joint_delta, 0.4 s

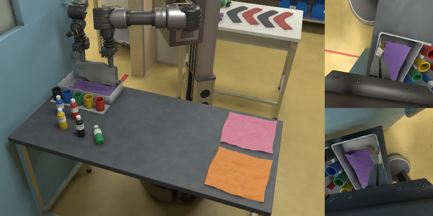R joints 93 18 -115 89 -66 3 17, 547 -161 155, 0 0 -100, -58 -81 0, 2. L joints 90 -11 -110 96 -70 -2 161, 401 -57 155, 0 0 -100, 58 81 0, 2. Torso joints 867. Base. Camera 590 1643 1142, -22 -76 -61, -96 27 1

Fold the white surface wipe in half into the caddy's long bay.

R498499499497502498498498 L498501498500503498499502 T501 B500500500
